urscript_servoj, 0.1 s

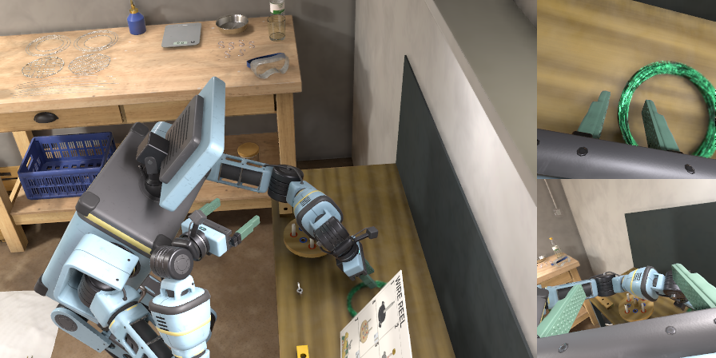R joints 95 30 -5 139 -94 76 20, 387 -100 388, 39 92 -7, 92 -38 4, 110. L joints 109 11 -69 73 -140 93 69, 692 75 41, 50 15 -85, 27 -96 -1, 42. Torso joints 304. Camera 802 -1116 1375, -24 74 -63, 96 26 -6
servoj([1.6540, 0.5187, -0.0947, 2.4216, -1.6486, 1.3242, 0.3523]) # right
rq_move(0) # right
servoj([1.8985, 0.1851, -1.2063, 1.2824, -2.4387, 1.6214, 1.2125]) # left
rq_move(158) # left
set_torso([0.304])

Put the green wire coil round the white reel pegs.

servoj([1.8754, 0.1842, -1.2187, 1.2669, -2.4558, 1.5885, 1.2152]) # left
